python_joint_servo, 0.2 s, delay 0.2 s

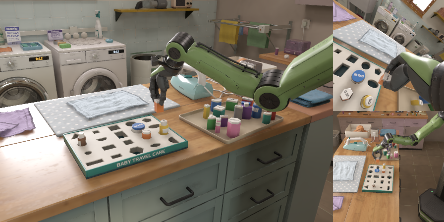R joints 35 26 79 -86 39, 614 -424 119, 0 2 -100, 65 -76 -1, 21, tips 15 29 124, 24 65 125, 7 64 125, -10 43 56. Torso joints 773. Base. Camera 367 463 467, 22 -89 -39, -97 -25 2
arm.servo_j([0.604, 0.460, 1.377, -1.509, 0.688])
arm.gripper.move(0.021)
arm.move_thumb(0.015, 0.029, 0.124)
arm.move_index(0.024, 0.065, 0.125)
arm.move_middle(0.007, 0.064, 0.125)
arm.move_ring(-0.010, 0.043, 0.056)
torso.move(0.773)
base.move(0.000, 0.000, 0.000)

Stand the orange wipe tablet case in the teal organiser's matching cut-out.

arm.gripper.move(0.006)
arm.move_thumb(0.016, 0.040, 0.121)
arm.move_index(0.023, 0.059, 0.124)
arm.move_middle(0.006, 0.059, 0.123)
base.move(-0.001, 0.000, 0.205)
